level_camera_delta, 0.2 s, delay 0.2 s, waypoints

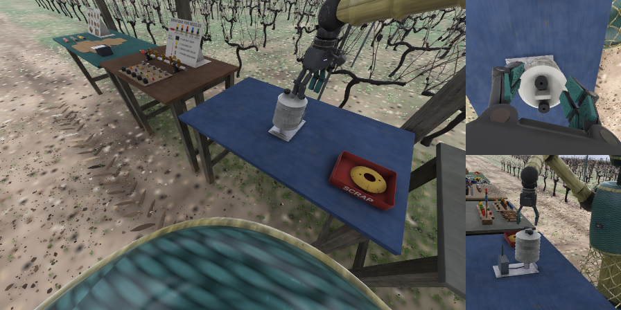R 295 306 603, 0 100 0, -88 0 -48, 78. Base. Camera 557, 0 76 65, 100 0 0

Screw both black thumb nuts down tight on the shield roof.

R476500504500560500525 B500500500
